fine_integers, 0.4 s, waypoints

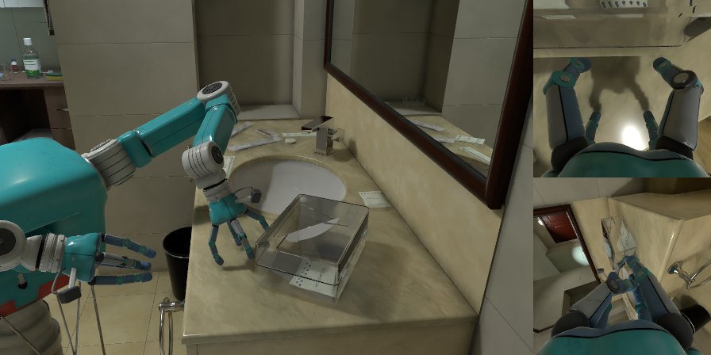R 474 70 139, 53 78 -34, -78 28 -56, 0, tips 0 20 110, 18 0 131, 0 24 131, -18 0 131. L 465 335 38, 43 10 -90, 78 -54 31, 106, tips 0 59 123, 59 0 123, 0 -60 123, -60 0 123. Camera 1040 -292 583, -58 71 -40, 78 63 0
47368,7009,13855,-13929,13319,2219,0,0,1965,11049,1800,0,13072,0,2364,13086,-1809,0,13053,46543,33485,3792,25691,14351,6590,10577,0,5944,12323,5948,0,12311,0,-5974,12313,-5954,0,12333

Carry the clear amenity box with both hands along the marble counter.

47317,7081,13894,-13931,13304,2220,0,0,2092,10874,1770,0,13023,0,2171,12991,-1792,0,13016,50946,32985,3727,25021,15943,6799,10568,0,5892,12314,5905,0,12299,0,-5990,12365,-5913,0,12323
